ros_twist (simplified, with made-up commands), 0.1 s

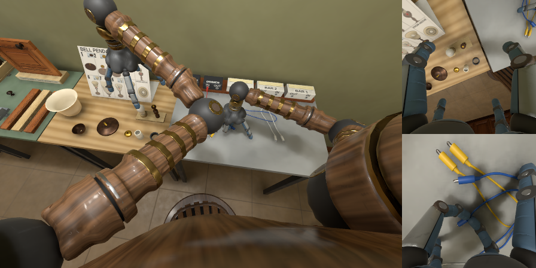R 539 -260 4, -2 -1 -100, 73 -69 0, 1, tips 0 -10 163, 137 0 165, 0 11 163, -130 0 170. L 657 166 287, 0 0 -100, 0 -100 0, 195, tips 0 110 179, 110 0 179, 0 -110 179, -110 0 179. Base. Camera 100 -15 798, 47 -8 -88, -18 -98 0

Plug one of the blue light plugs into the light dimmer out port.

right_twist: {linear: {x: -0.007, y: 0.008, z: 0.041}, angular: {x: 0.00, y: 0.00, z: 0.00}}
right_gripper: {position: 0.000}
right_thumb: {thumb_x: 0.000, thumb_y: 0.000, thumb_z: 0.000}
right_index: {index_x: -0.014, index_y: -0.001, index_z: 0.010}
right_middle: {middle_x: 0.000, middle_y: 0.000, middle_z: 0.000}
right_ring: {ring_x: 0.046, ring_y: 0.000, ring_z: 0.027}
left_twist: {linear: {x: 0.000, y: 0.000, z: 0.000}, angular: {x: 0.00, y: 0.00, z: 0.00}}
left_gripper: {position: 0.195}
left_thumb: {thumb_x: 0.000, thumb_y: 0.000, thumb_z: 0.000}
left_index: {index_x: 0.000, index_y: 0.000, index_z: 0.000}
left_middle: {middle_x: 0.000, middle_y: 0.000, middle_z: 0.000}
left_ring: {ring_x: 0.000, ring_y: 0.000, ring_z: 0.000}
cmd_vel: {linear: {x: 0.000, y: 0.000}, angular: {z: 0.00}}
